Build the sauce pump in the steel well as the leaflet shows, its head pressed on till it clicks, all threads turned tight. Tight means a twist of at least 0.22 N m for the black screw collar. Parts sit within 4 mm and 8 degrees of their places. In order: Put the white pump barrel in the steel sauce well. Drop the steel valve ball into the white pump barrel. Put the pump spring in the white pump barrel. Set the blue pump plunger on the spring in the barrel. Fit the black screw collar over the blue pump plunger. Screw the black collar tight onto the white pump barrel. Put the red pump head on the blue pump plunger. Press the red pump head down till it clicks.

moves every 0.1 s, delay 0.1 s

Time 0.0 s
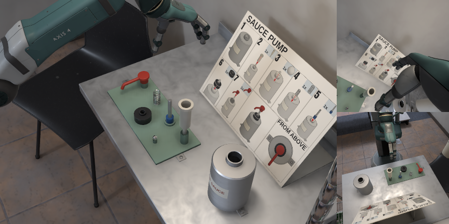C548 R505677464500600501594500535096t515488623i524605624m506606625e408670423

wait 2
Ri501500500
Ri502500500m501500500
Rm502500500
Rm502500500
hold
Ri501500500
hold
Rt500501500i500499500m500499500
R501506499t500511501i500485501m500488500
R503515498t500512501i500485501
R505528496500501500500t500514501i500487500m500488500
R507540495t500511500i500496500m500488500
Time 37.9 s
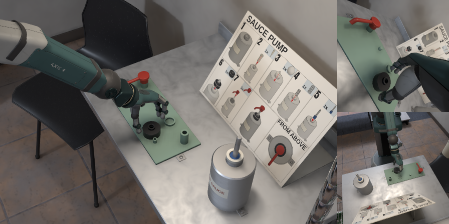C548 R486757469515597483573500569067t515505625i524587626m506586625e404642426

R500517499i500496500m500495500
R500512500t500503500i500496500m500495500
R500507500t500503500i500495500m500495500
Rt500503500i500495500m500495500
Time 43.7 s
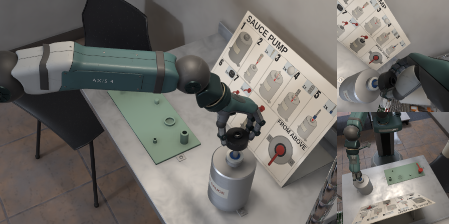C548 R539708417509597479594499535046t515512625i524573626m506573625e421652409

hold
hold
R500502500
R501498500
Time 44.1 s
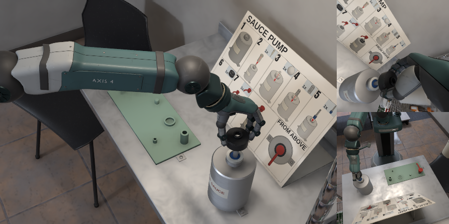C548 R539707417508597479594500535046t515512625i524573626m506573625e421652409

R501497500
hold
hold
Rt503526495i498487497
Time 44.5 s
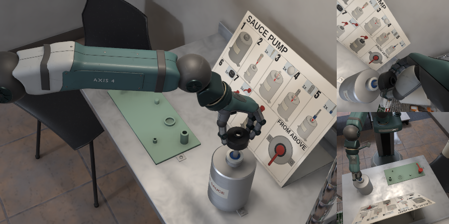C548 R539707417508597479594500535046t515512625i524573626m506573625e421652409

hold
R498502500
R496504501
R496506501
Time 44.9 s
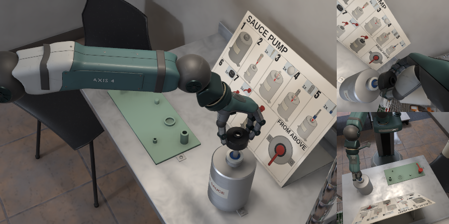C548 R539707418508597479594500535046t516512625i524573626m506573625e420652409

R498507501
hold
hold
hold
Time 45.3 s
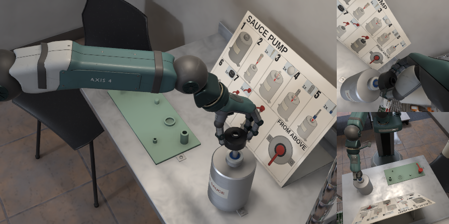C548 R538708418508597479594499535046t516512624i524573625m506573625e420651409

R501501500
R501497500
R500497500
hold
Rt501526495i498488497
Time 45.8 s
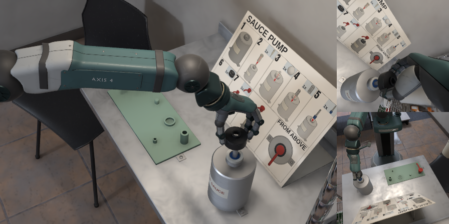C548 R538707418508598479594500535046t516512624i524573625m506573625e420651409

hold
R501500500
R502502500
R503504501
R502506501
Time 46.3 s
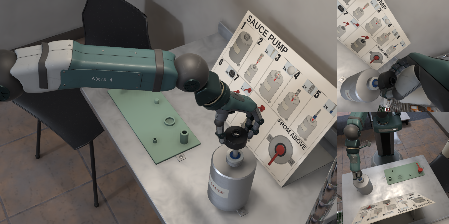C548 R539708418508598479594500535046t516512624i523573625m506573625e421652409

R501506501t500526496
R500506500
hold
hold
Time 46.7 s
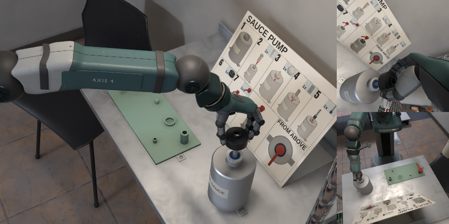C548 R539708418508597479594499535046t515511624i523573625m506573625e421652409

R500501500
R500497500
R500497500
R500497500
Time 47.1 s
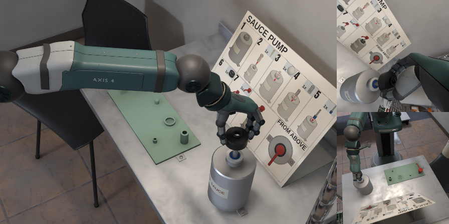C548 R539707418508598479594500535046t515511624i523573625m506573625e421652409

hold
hold
R499502498
R498504497
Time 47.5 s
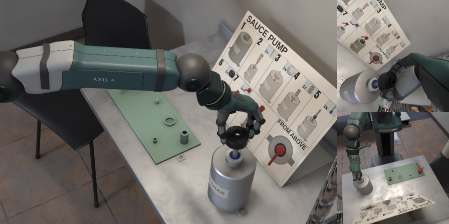C548 R539707418508598479594500535046t515511624i523573625m506573625e421652409

R499506497
R500506499
R500506499
hold
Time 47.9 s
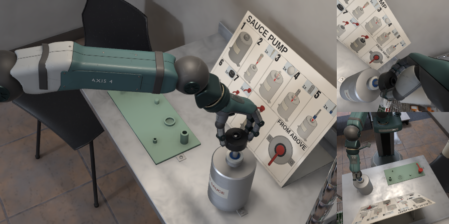C548 R539708417508597479594499535046t515511624i523573625m506573625e420651409

hold
hold
R500501500
R500497500
R500496500
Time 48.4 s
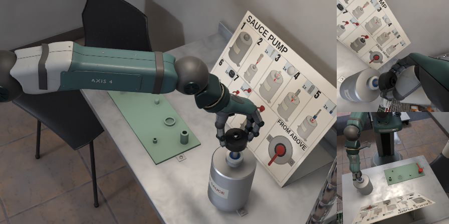C548 R538708417508597479594500535046t515511624i523573625m506573625e420652408

hold
hold
hold
R501490500
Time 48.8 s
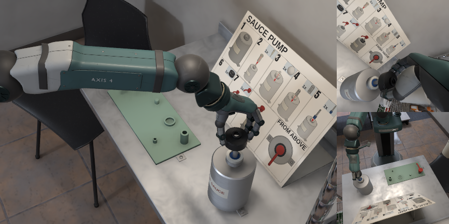C548 R538707417508597479594500535046t515511624i523573625m506573625e420651408

R502478500
R503469500
R504468500
R503473501
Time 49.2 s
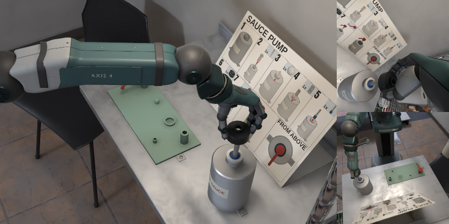C548 R539698417508597479594500535046t515511624i523573625m506573625e422653409

R502481501
R501491500
hold
R500500499
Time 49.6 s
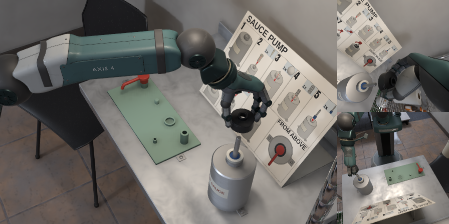C548 R540691417508597479594500535046t515511624i523573625m506573625e423654409

hold
R500501500
R500511500
R500521500
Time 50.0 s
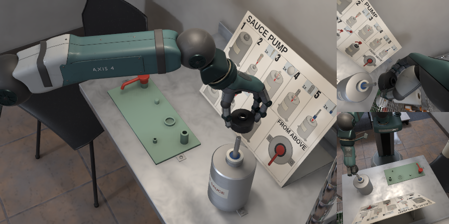C548 R540692417508597479594500535046t515511624i523573625m506573625e423654409

R500527500
R500529500
R500527500
R500523500
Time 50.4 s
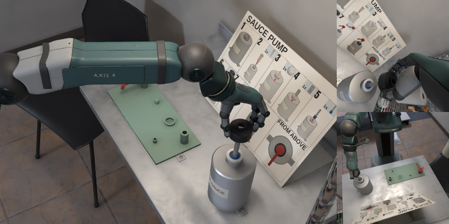C548 R540703417508597479594500535046t515511624i523573625m506573625e422653409

R500517500
R500512500
R499506501
hold
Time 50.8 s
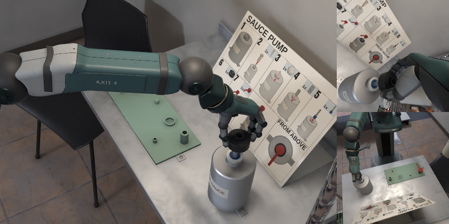C548 R540709417508597479594500535046t515511624i523573625m506573625e422653409

R500500500
hold
hold
hold
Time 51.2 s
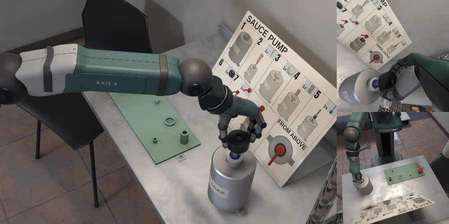C548 R540709417508597479594500535046t515511624i523573625m506573625e422653409

R499511501
R499522501
R499527502
R500524501
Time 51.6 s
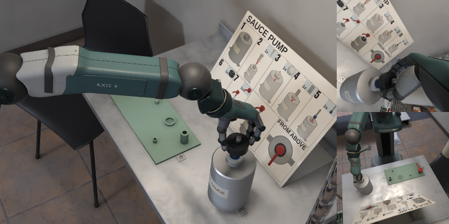C548 R540715418508597479594500535046t515511624i523573625m506573625e422654409

R500519501
R500514500501502500500
R500507499505507501500
R501502498509512503500
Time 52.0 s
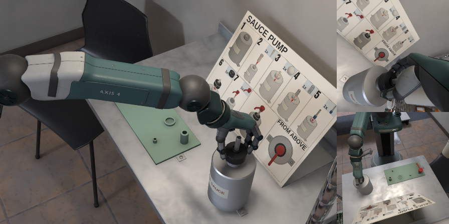C548 R540722418506598482595500532046t514512624i523573625m506573625e423655409

R501500498511515503500
R500500498511515502500
R500500498510514501500
R500500499508512501500
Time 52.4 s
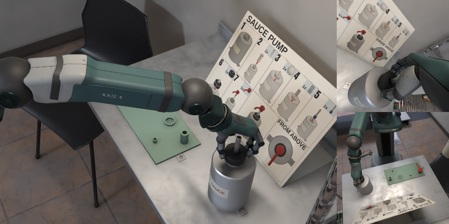C548 R540722418501600496599500512046t514512624i523573625m506573625e424655408

R500500499505507501500
Rt504526496
hold
hold
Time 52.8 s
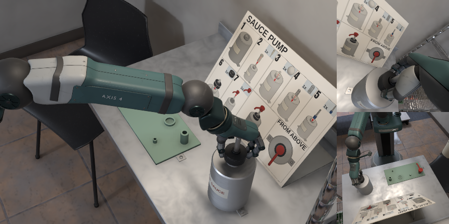C548 R540722417500600500600500506046t514512624i523573625m506573625e424656408

Rt501513499i499494499m500494499
Rt499500500i500499500m500500501
Rt499498500i500502500m500502500
Rt499496500i500504500m500504500
Rt500495500i500510500m500509500
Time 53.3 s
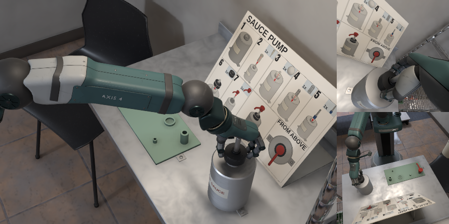C548 R540723417500600500600500505053t514508625i523576625m506577625e424656408

Rt500496500m500510500
Rt501501500m500506500
Rt501503500
R502499502t501504500
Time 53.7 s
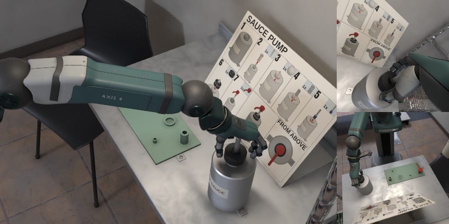C548 R540722418500600500600500505062t515507625i524584626m506584625e424655408

R504499506m501499500
R508499511500498500500
R512500515
R500500516500498499500t501504500
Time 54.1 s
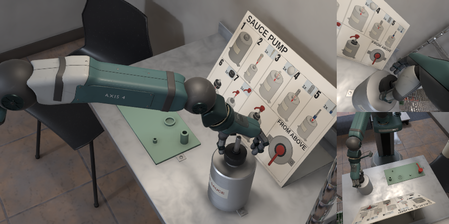C548 R543722421500600500600500507065t515504624i524584626m507584625e427659409

R474500513500498500500t500508500
R466499504
R484498494500500500500t499501500
R505501486500502500500
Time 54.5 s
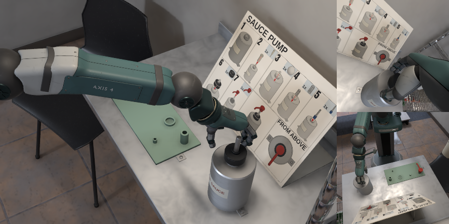C548 R534722424500600500600500509060t515511624i524584626m508588626e420651410

R509502478500504500500m498495500
R503500474500504500500t500499500
R500501474500504501500m498494500
R496501475500504501500i500497500m499493499
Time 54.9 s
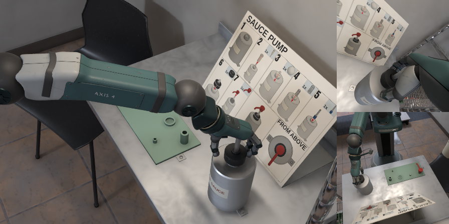C548 R537722415500600500600500504062t515510624i524589625m506586626e421652407

R491501477500504500500i500494500m499495499
R501500486i499492500m501500500
R526500499500500500500i499491500m501502500
R533501510i500493500
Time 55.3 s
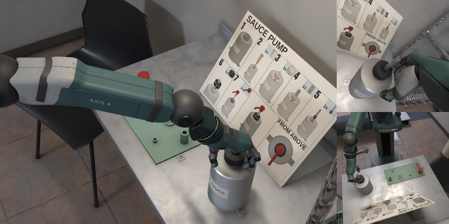C548 R539722410500600500600500501057t515510624i524583625m506582625e423654405

R515503515500498501500i500499500
R495499518500497500500i500502500
R492499522500496499500t504504500i500503500
R501500523500497499500t505504500
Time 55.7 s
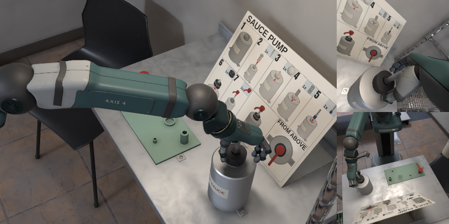C548 R541723417500600500600500505062t512506624i524582625m507583625e426657408

R509500521500497500500t505506500
R499500517500498500500
R474500513500498500500t502510500
R466498504t500507500
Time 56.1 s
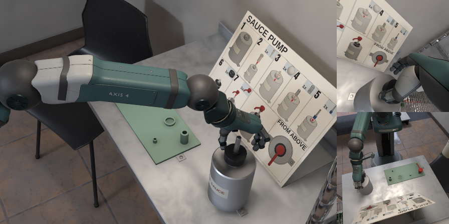C548 R539723424500600500600500509057t517511624i524583625m507583625e424655410

R483498494500501500500t498500500
R505502485500502500500t498497500
R509502478500504500500
R503500474500504500500m498496500
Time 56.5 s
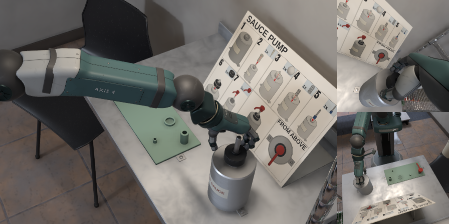C548 R537723420501600500600499507060t516511624i524583625m508588625e421652408

R500500475500504501500m498494500
R496501475500504501500m498493500
R490501477500504500500i499495500m499495500
R501500486i499493500m501500500
